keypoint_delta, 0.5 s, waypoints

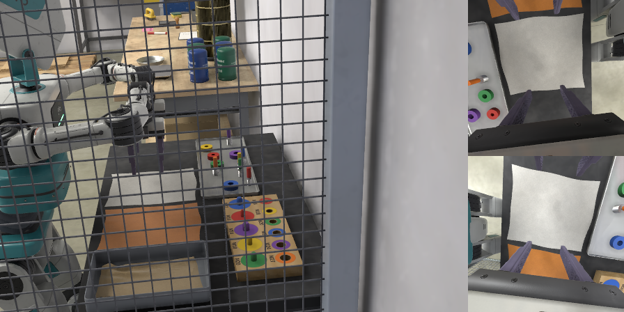R -312 799 1764, -1 100 0, 99 1 11, 75. L -329 799 1949, 0 100 0, -99 0 -12, 74. Base. Camera 1756, -2 40 92, 100 5 0

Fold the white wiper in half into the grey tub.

R501593497500501502500500502 L502593498499500500499500499 B500500500
